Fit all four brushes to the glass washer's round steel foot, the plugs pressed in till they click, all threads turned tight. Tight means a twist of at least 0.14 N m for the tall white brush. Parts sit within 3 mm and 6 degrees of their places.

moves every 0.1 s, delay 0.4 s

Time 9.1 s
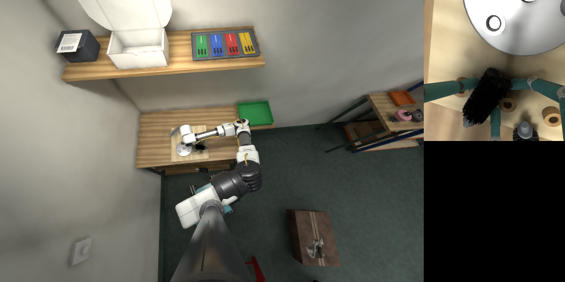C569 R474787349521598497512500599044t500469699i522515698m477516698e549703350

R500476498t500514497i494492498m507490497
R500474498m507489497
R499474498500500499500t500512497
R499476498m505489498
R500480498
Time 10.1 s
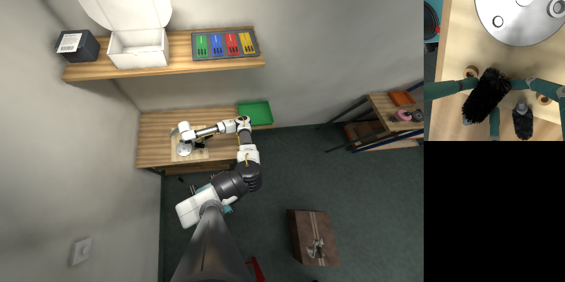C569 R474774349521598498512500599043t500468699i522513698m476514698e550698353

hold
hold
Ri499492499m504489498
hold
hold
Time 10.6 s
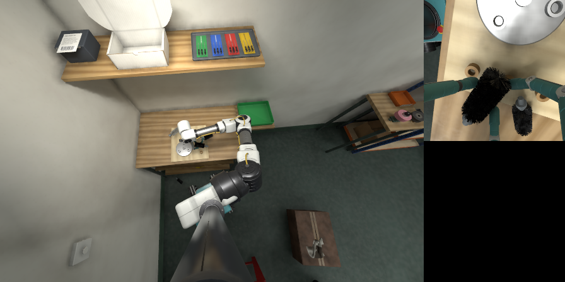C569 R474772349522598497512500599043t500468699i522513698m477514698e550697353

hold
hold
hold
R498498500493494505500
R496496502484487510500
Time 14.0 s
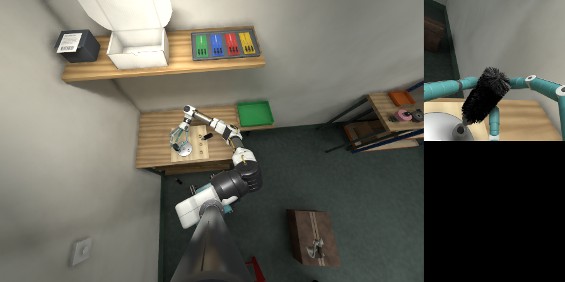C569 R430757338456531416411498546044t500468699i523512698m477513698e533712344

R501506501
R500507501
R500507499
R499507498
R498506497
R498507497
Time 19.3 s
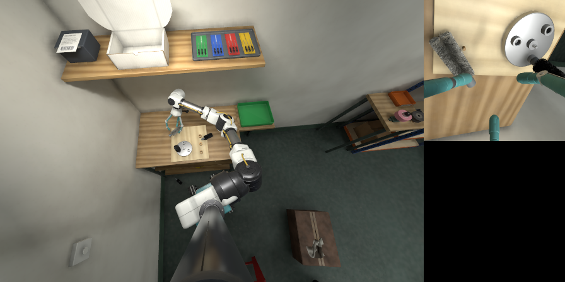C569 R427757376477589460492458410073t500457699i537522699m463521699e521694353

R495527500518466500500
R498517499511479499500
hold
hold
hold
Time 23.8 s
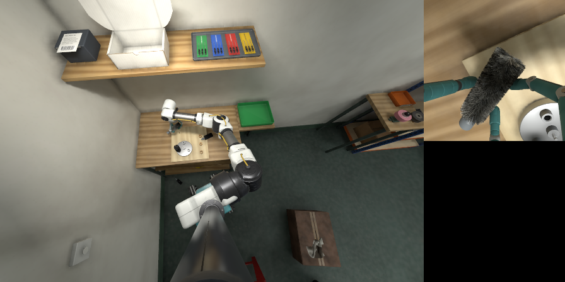C569 R424772383490599492565500424045t500466699i522514699m477514699e515694351

R501499499495511501500
R502498498489522502500
R506496497481536502500
R510493494474547502500
R515489489468553499500e521508501
R519487485465555496500
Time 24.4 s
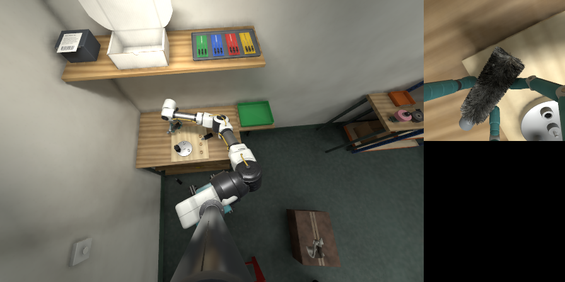C569 R424772383489599490562499421045t500466699i523513699m477514698e515694351

R522484482462555492500
R523482477460553489500
R525481474457551486500
R526481472456548483500
R525482470454545480500
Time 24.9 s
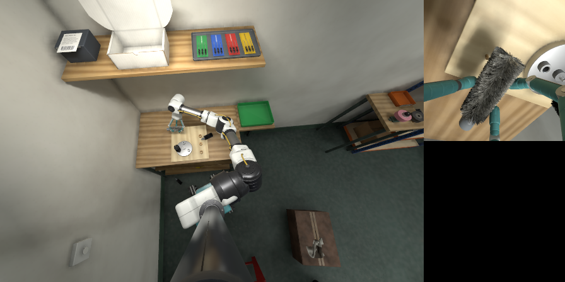C569 R428768379475591466505466406045t500466699i523513699m477514698e521697351

R524483469452542477500e529512494
R521485468450538474500e525511494
R519488467449535472500e521512493
R515493466448531470500e514514491
R510498466447527468500e508515489
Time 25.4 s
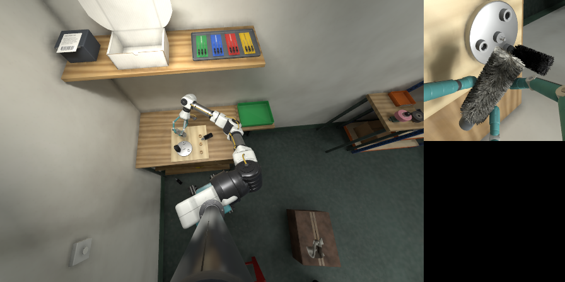C569 R436761367459570441444430455045t500466699i523513699m477514698e534703350

R504503467448522467500
R499508469450518468500
R496509476460512474500
R495508483472508482500
R496504490484504490500
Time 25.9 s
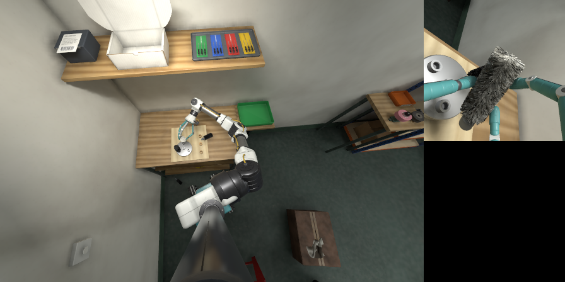C569 R441756354450540423417454531045t500466699i523513699m477514698e542709346

hold
R499500497
hold
R500499498
hold
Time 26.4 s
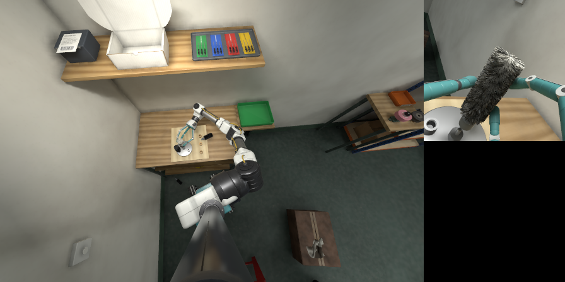C569 R440757346447518417416498554045t500466699i523513699m477514698e539713343

hold
R500501499
R500503500500500499500
R501505500
R501506500
R501506500
R500506499t500516496i497490498m504489498
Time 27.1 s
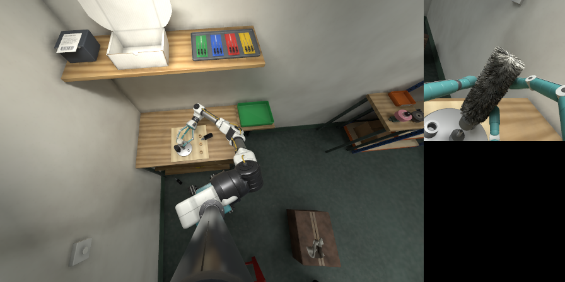C569 R440758346446518417416499554045t500466699i523513699m477514698e539714342

R499507498
R498507497
R498507496
R498506496
R498506497
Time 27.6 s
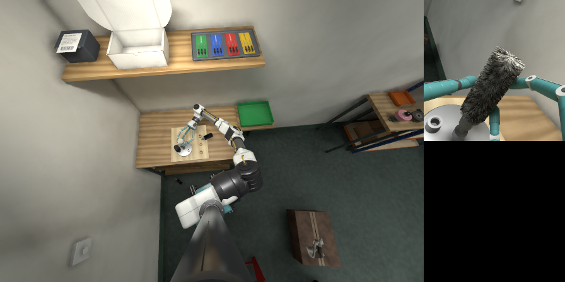C569 R440760346447518417416500554045t500466699i523513699m477514698e537714342

R499506498
R500506499
R500506499
R500506499
R500507499
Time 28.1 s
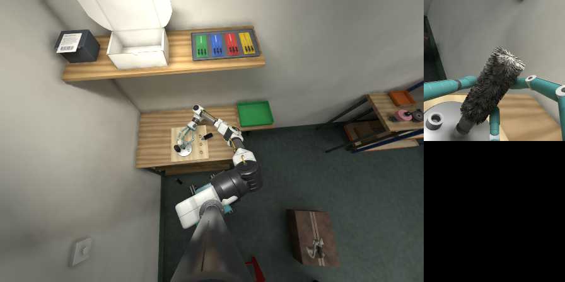C569 R439763346447518417416500554045t500466699i523513699m477514699e535715342

R500499499
hold
hold
hold
hold
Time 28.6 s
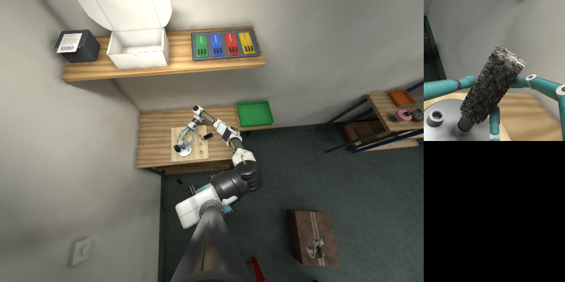C569 R439765346447517417416500554045t500465699i524512699m479513698e533715342

hold
Rt500514497i496492498m503492498
R500499499t500506499i498497499m501496499
Rt500499500i501500500m499500500
Rt500499500i501500500m499500500
Rt500499500i502500500m498500500
Rt500498500i502501500m497501500
Rt500496500i505502500m495502500
Rt500495500i510506500m490505501
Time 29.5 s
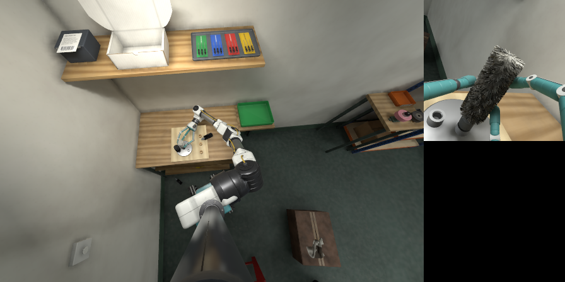C569 R439765346447518417416500554048t500463699i525513699m477514698e534715341

Rt500497500i508505500
Rt500501501i504503501
R500498499t500503500
R503497502t500502500
R507496506
R513496512i500501500
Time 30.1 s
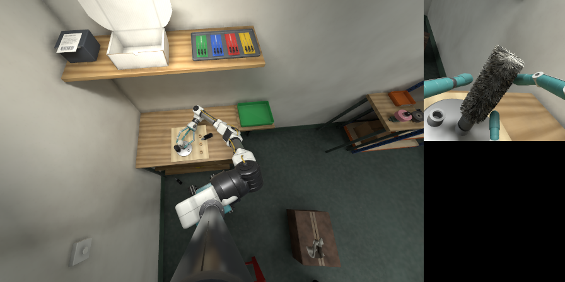C569 R440765346447518417416500554066t500458699i534518699m468519699e534715341

R519495516501500500500t500498500i501501500m498501500
R529495521503499502500t500496500i503502500m496502500
R539495524506499504500i503502500
R548495525518496513500
R553494524531493523500e550492505
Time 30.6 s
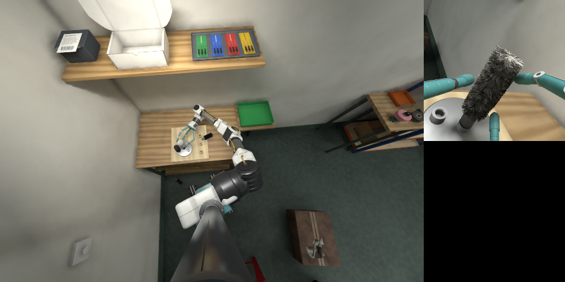C569 R441764348447518417416500554066t500461699i534519700m466520699e534714342

R552494520542488532500e560493501
R548494516548484536500
R543495513551480536500
R540497511551477535500
R539497510551474533500
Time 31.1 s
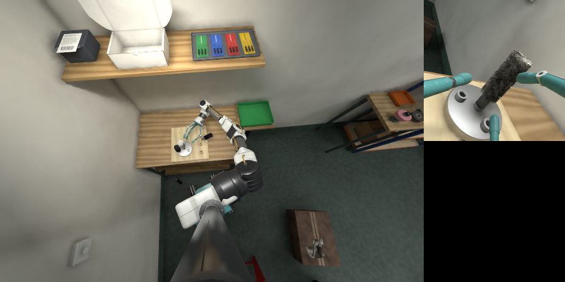C569 R456764357447524419415483551073t500457699i537521700m463522699e543711344

R538498509551471532500
R536500508550467530500
R535501507550464527500e542489488
R532503506549461525500e538487489
R529504505548459522500
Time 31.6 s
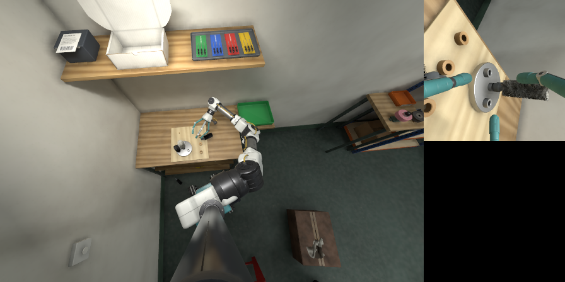C569 R473764364448550431431428499073t500457699i537521700m463522699e565709341

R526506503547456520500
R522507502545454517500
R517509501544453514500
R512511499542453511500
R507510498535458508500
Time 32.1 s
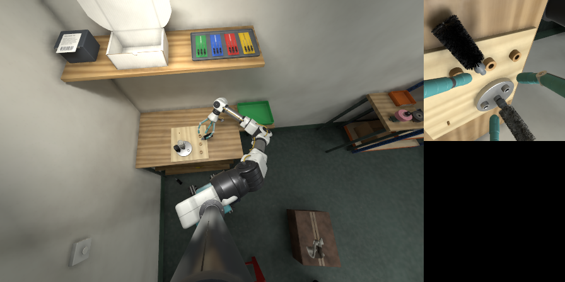C569 R486767368454573449476435428073t500457699i537521700m463522699e581706336

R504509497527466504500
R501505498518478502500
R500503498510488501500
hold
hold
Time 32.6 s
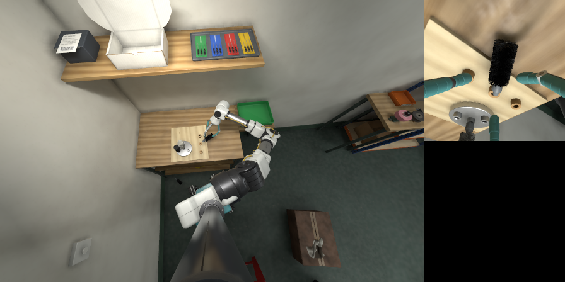C569 R494772371463589471537486408073t500457699i537521700m463522699e590703332

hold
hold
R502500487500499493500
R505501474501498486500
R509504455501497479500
